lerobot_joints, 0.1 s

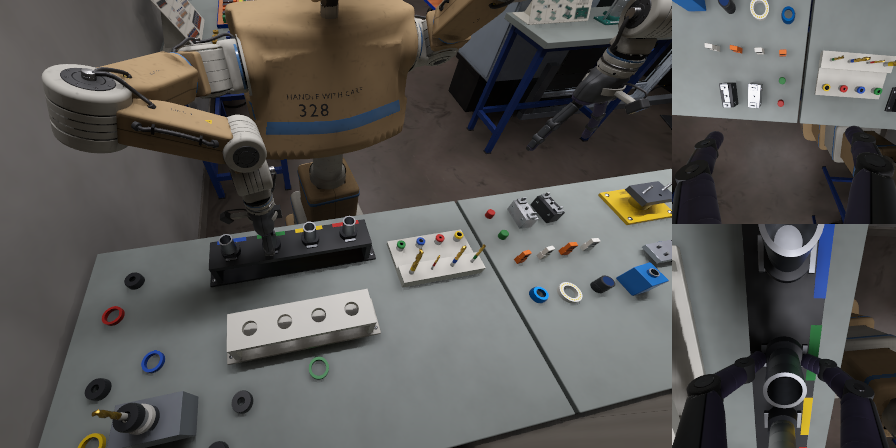R joints 113 33 -120 131 -65 4 11, 290 -236 104, -2 0 -100, -99 13 2, 36, tips 0 -27 146, 0 25 146. L joints 137 -10 107 90 84 45 -75, 367 421 333, 0 0 -100, 0 -100 0, 126, tips 0 75 146, 0 -74 147. Torso joints 546. Base. Camera 723 -219 738, -56 20 -81, 31 95 2
{"right_j1.pos": 113.0, "right_j2.pos": 33.1, "right_j3.pos": -120.2, "right_j4.pos": 131.1, "right_j5.pos": -64.5, "right_j6.pos": 3.8, "right_j7.pos": 11.2, "right_grip.pos": 28, "right_thumb_x.pos": 0.0, "right_thumb_y.pos": -27.0, "right_thumb_z.pos": 145.5, "right_index_x.pos": 0.0, "right_index_y.pos": 25.2, "right_index_z.pos": 145.5, "left_j1.pos": 137.2, "left_j2.pos": -10.5, "left_j3.pos": 107.3, "left_j4.pos": 90.0, "left_j5.pos": 83.7, "left_j6.pos": 45.4, "left_j7.pos": -74.8, "left_grip.pos": 100, "left_thumb_x.pos": 0.0, "left_thumb_y.pos": 74.5, "left_thumb_z.pos": 146.0, "left_index_x.pos": 0.0, "left_index_y.pos": -74.1, "left_index_z.pos": 146.5, "t1.pos": 546.0, "forward.pos": 0.0, "left.pos": 0.0, "turn_left.pos": 0.0}

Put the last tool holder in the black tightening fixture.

{"right_j1.pos": 112.8, "right_j2.pos": 33.0, "right_j3.pos": -120.3, "right_j4.pos": 131.3, "right_j5.pos": -64.5, "right_j6.pos": 3.0, "right_j7.pos": 11.4, "right_grip.pos": 43, "right_thumb_x.pos": 0.0, "right_thumb_y.pos": -37.0, "right_thumb_z.pos": 145.5, "right_index_x.pos": 0.0, "right_index_y.pos": 36.2, "right_index_z.pos": 146.5, "left_j1.pos": 137.2, "left_j2.pos": -10.5, "left_j3.pos": 107.3, "left_j4.pos": 90.0, "left_j5.pos": 83.8, "left_j6.pos": 45.5, "left_j7.pos": -74.8, "left_grip.pos": 100, "left_thumb_x.pos": 0.0, "left_thumb_y.pos": 74.5, "left_thumb_z.pos": 146.0, "left_index_x.pos": 0.0, "left_index_y.pos": -74.1, "left_index_z.pos": 146.5, "t1.pos": 545.9, "forward.pos": 0.0, "left.pos": 0.0, "turn_left.pos": 0.0}
